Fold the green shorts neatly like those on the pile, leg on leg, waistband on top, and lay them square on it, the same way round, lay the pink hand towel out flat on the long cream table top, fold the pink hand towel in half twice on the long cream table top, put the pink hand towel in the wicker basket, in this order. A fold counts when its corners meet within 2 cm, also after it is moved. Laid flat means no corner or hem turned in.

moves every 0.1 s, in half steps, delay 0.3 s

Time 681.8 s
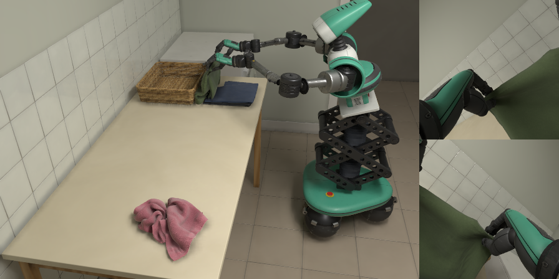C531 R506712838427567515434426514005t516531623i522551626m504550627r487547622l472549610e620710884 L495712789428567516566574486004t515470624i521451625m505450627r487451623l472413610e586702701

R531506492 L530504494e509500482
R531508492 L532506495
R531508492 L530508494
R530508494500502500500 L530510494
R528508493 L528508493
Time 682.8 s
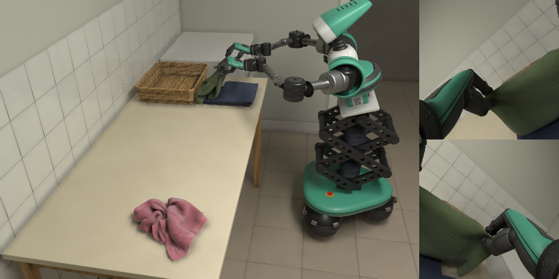C531 R522717835427567516435426514005t516531623i522551626m504550627r487547622l472549610e627712890 L511717785427567516565575486004t515470624i521451625m505450627r487451623l472413610e590704692

R528516493e510502508 L527514495e506500489
R527514495e510500508 L526516495e506500489
R526514495e510504508 L526516495e505504491
R526518495e508508507 L526518495
R526518495e508508507 L526518495
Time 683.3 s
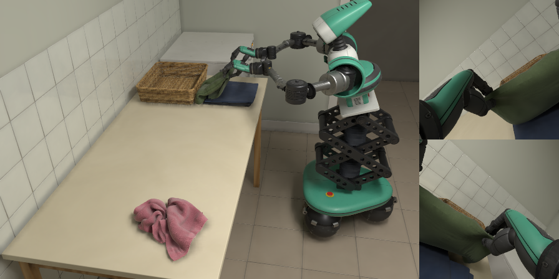C531 R528721833427567516435426514005t516531623i522551626m504550627r487547622l472549610e629714892 L517721784427567516565575486004t515470624i521451625m505450627r487451623l472413610e591705689

R526518495 L526518495
R526516495 L525516497
R524518494 L525518497
R523520496 L523520496
R523520496 L523522496
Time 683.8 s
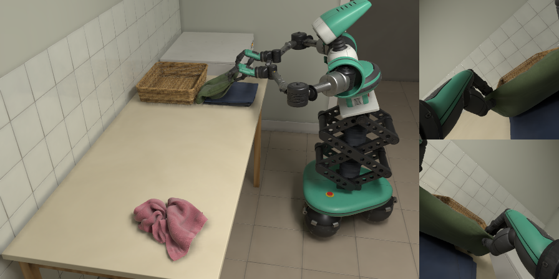C531 R535726832427567516435426514005t516531623i522551626m504550627r487547622l472549610e631716894 L524726782427567516565575486004t515470624i521451625m505450627r487451623l472413610e593707687

R519518494 L519518494
R517514496 L516514497
R513510499 L511510498e502498501
R509508499 L509508499
hold
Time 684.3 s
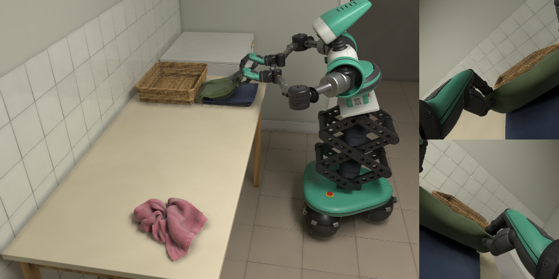C531 R540731830427567516435426514005t516531623i522551626m504550627r487547622l472549610e633718895 L530731781427567516565575486004t515470624i521451625m505450627r487451623l472413610e594710685

L503502499
hold
hold
hold
hold
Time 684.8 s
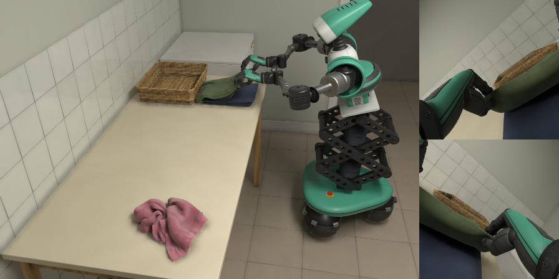C531 R542733830428567516434426514005t516531623i522551626m504550627r487547622l472549610e634719895 L531733781427567516565574486004t515470624i521451625m505450627r487451623l472413610e594710685

hold
R504500500 L504500500
R506502500 L507502498
R509506499 L510506497
R511508498 L511508498
R514510497 L514508497
R516510497 L516510497
R518510498 L518512498
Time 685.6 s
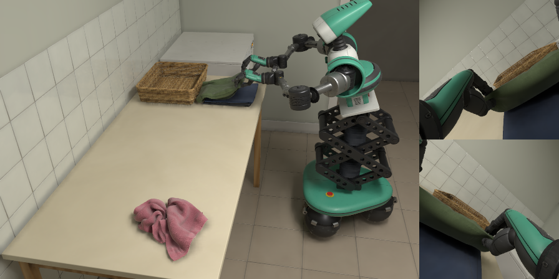C531 R543733830427567516435426514005t516531623i522551626m504550627r487547622l472549610e634719895 L532734781427567516565574486004t515470624i521451625m505450627r487451623l472413610e594710684

R518512498 L518512496
R516512497 L518510496
R517512496 L516510497
R517512496e504502506 L516512497
R516512497499498502500e505500504 L517514496
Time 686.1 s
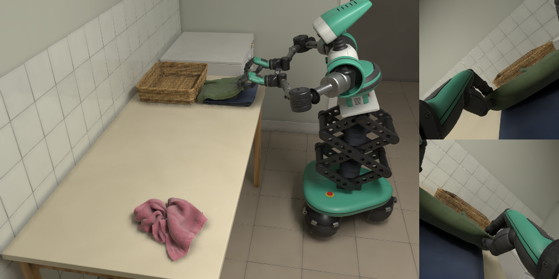C531 R547737829427567516435426514005t516531623i522551626m504550627r487547622l472549610e636721896 L536737780427567516565574486004t515470624i521451625m505450627r487451623l472413610e595712683

R516512497 L517514496e501500498
R517512496500500500500 L516512497
R517512496 L518510498
R516512497 L517512496
R516514497 L517514496
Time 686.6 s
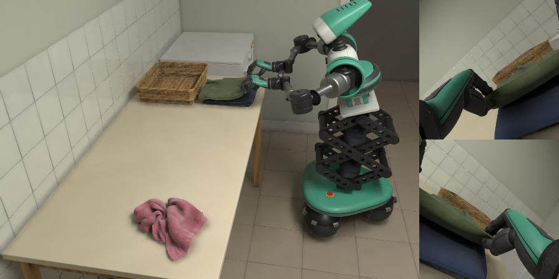C531 R551740829427566515435425514005t516531623i522551626m504550627r487547622l472549610e637722897 L540741779427567516565574486004t515470624i521451625m505450627r487451623l472413610e596714682

R517514496 L516514497
R517514496 L516514497
R516512497 L516514497
R513512499 L513510499
R511510498 L511508498
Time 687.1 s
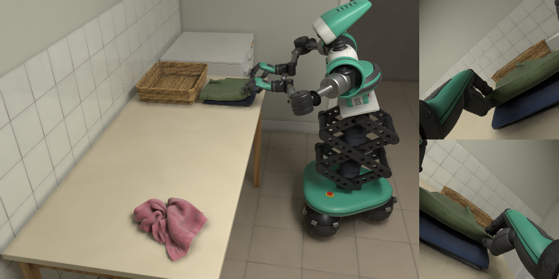C531 R555744828427567515435425514005t516531623i522551626m504550628r487547622l472549610e638724897 L544744778427567516565575486004t515470624i521451625m505450627r487451623l472413610e596715682

R507506498 L509508499
R505504498 L507506498i496525487
hold
Lt505460481
R502500501
